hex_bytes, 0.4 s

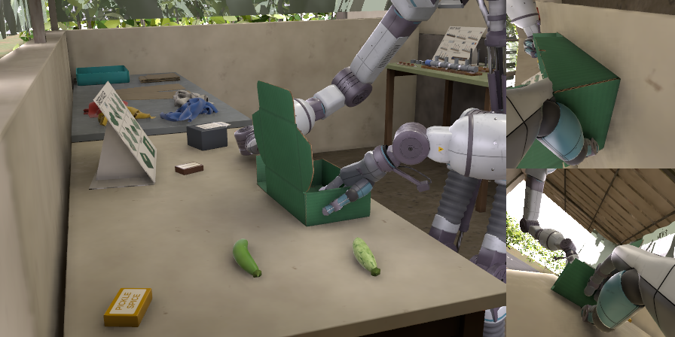R 72 475 1633, 26 57 -77, 20 -82 -54, 18, tips 22 40 152, 30 78 155, 6 79 154. L 161 472 1257, -75 57 -35, 29 -19 -94, 5, tips 16 -37 153, 28 -63 153, 6 -61 151. Base. Camera 1285, -1 28 96, 100 3 0

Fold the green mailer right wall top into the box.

8009199827F57F581CB0E8047947FF80081A802800826800800800800800800800FFF800800800800800800800800800800800800
